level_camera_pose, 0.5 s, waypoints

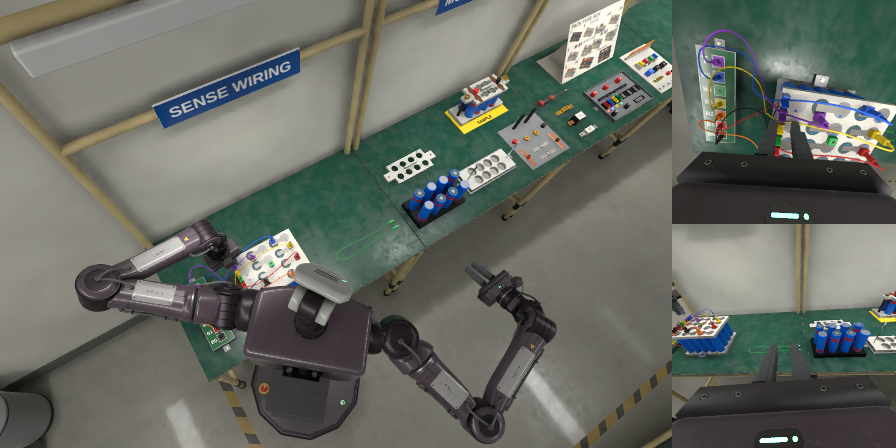R 512 1186 409, -55 34 76, 81 0 59, 18. L -274 1347 462, 12 99 3, 79 -11 61, 18. Base. Camera 1560, 6 91 42, 100 -7 0
R628796352445534576581500559018 L431837365512599503579489561018 B500500500

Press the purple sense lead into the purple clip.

L432837366501600500584499553018
